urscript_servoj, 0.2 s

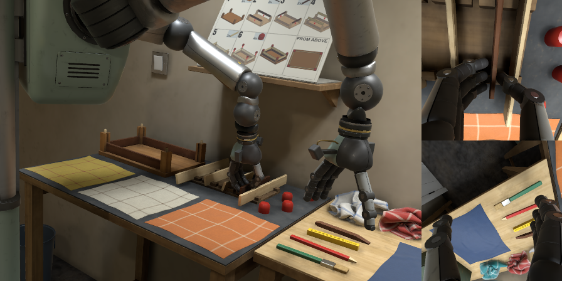R joints -53 132 28 104 -53 16 48, 508 -381 167, 0 0 -100, 0 100 0, 126, tips 0 -75 145, 23 74 147, 0 74 147, -23 74 147. L joints 86 12 -115 77 -64 -10 -89, 597 81 39, 18 8 -98, 43 -90 0, 13, tips 0 16 145, 23 -15 146, 0 -14 146, -23 -14 146. Torso joints 791. Base. Camera -138 -969 480, 48 85 -24, 88 -47 9
servoj([-0.9214, 2.3123, 0.4838, 1.8177, -0.9186, 0.2773, 0.8457]) # right
rq_move(0) # right
set_thumb([0.000, -0.075, 0.145]) # right
set_index([0.023, 0.074, 0.147]) # right
set_middle([0.000, 0.074, 0.147]) # right
set_ring([-0.023, 0.074, 0.147]) # right
servoj([1.5024, 0.2034, -2.0070, 1.3365, -1.1171, -0.1683, -1.5447]) # left
rq_move(229) # left
set_thumb([0.000, 0.016, 0.145]) # left
set_index([0.023, -0.015, 0.146]) # left
set_middle([0.000, -0.014, 0.146]) # left
set_ring([-0.023, -0.014, 0.146]) # left
set_torso([0.791])
set_base([0.000, 0.000, 0.0000])

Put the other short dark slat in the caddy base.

servoj([1.5020, 0.2035, -2.0075, 1.3365, -1.1161, -0.1693, -1.5451]) # left
rq_move(233) # left
set_thumb([0.000, 0.013, 0.145]) # left
set_index([0.023, -0.013, 0.146]) # left
set_middle([0.000, -0.013, 0.146]) # left
set_ring([-0.023, -0.013, 0.147]) # left
